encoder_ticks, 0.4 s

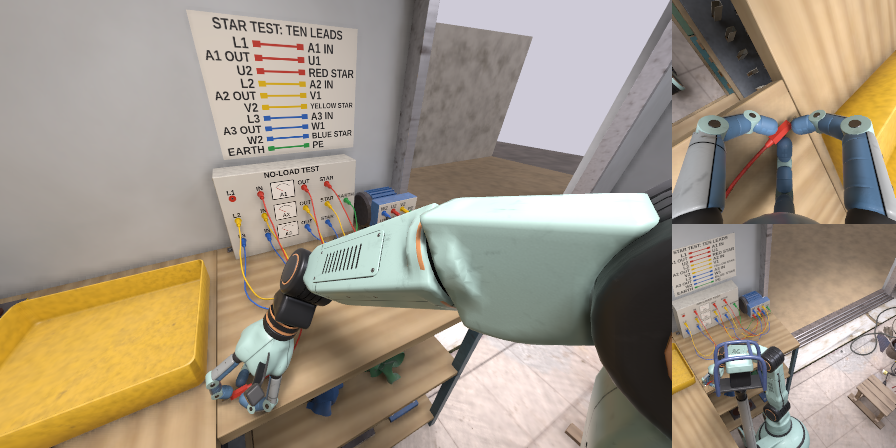R joints -18 -5 120 43 52 -46, 339 255 858, -6 61 -79, 82 48 31, 18, tips 0 -16 132, 15 9 133, -14 9 132. Torso joints 40. Base. Head -24 30. Camera 100 173 1307, 79 -35 -51, -41 -91 0
1844,1994,3417,2540,2638,1521,18,0,-16,132,15,9,133,-14,9,132,40,0,0,2048,1774,2395

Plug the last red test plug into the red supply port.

1844,1998,3420,2548,2632,1510,10,0,-13,133,11,6,133,-11,6,132,40,0,0,2048,1775,2395
